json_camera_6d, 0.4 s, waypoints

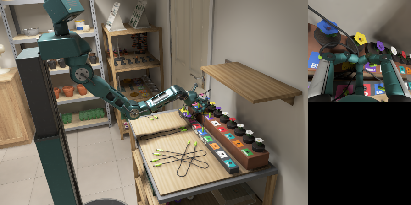R 315 31 1514, 85 49 20, 1 35 -94, 0, tips 0 -11 136, 3 2 135, -8 5 136. Base. Camera 808, -5 -90 -43
{"arm": {"position": [0.315, 0.031, 1.514], "rotation": [0.532, -0.795, -0.292, 0.014, 0.353, -0.936], "gripper": 0.000, "thumb": [0.000, -0.011, 0.136], "index": [0.003, 0.002, 0.135], "middle": [-0.008, 0.005, 0.136]}, "base": [0.000, 0.000, 0.000]}

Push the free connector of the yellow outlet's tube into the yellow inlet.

{"arm": {"position": [0.314, 0.028, 1.512], "rotation": [0.531, -0.795, -0.294, 0.014, 0.355, -0.935], "gripper": 0.028, "thumb": [0.000, -0.024, 0.136], "index": [0.019, 0.011, 0.136], "middle": [-0.019, 0.010, 0.137]}, "base": [0.000, 0.000, 0.000]}
